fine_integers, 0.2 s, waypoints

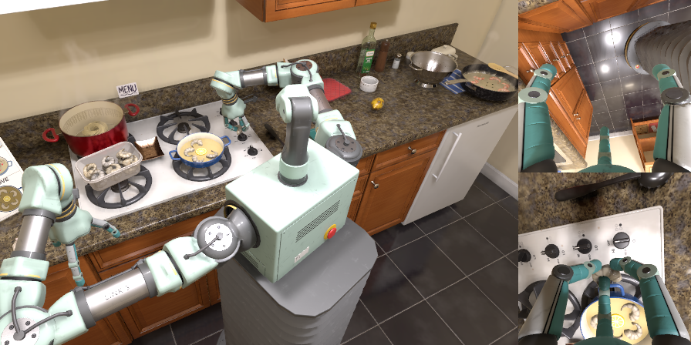R 558 -281 1044, 0 -31 -95, -56 79 -26, 18, tips 0 -14 146, 15 9 146, -17 9 147. L 298 431 1158, 0 0 -100, 0 -100 0, 142, tips 0 82 147, 71 -41 147, -71 -41 147. Base. Camera -360 464 1930, 53 -49 -69, -67 -74 2
55769,-28059,104450,8866,-28877,4552,1751,0,-1381,14591,1524,854,14628,-1660,921,14656,29754,43134,115802,31411,1,-33,14210,0,8200,14657,7109,-4105,14653,-7110,-4104,14653,0,0,0

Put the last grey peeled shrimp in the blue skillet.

58305,-21583,104349,8410,-28888,5308,270,0,-1057,14457,924,854,14428,-977,581,14339,29751,43171,115787,31410,2,-35,14210,0,8202,14656,7110,-4105,14652,-7110,-4104,14653,4,15,2
